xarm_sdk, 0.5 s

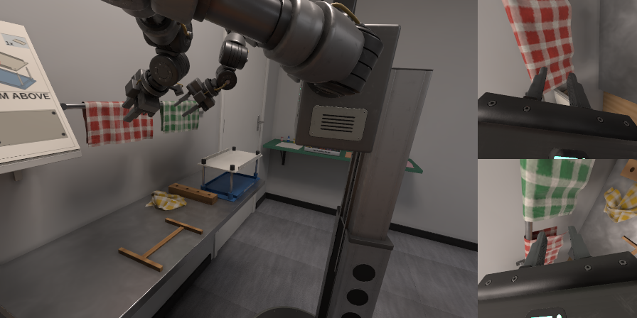R 559 -86 408, 80 7 -60, -55 -32 -77, 37. L 602 160 410, 77 -25 -58, -41 50 -77, 35. Base. Camera 151 754 487, 19 -94 -28, -97 -22 7
right.set_servo_cartesian([559.2, -86.4, 408.1, -127.9, -12.5, -75.3])
right.set_gripper_position(289)
left.set_servo_cartesian([602.3, 160.5, 410.4, -127.1, 16.4, -120.2])
left.set_gripper_position(270)
base.move(0.0, 0.0, 0.0)

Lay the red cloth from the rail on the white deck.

right.set_servo_cartesian([599.0, -33.5, 429.3, -113.4, -0.6, -87.5])
left.set_servo_cartesian([644.2, 194.8, 430.4, -114.9, 4.4, -105.6])
left.set_gripper_position(293)
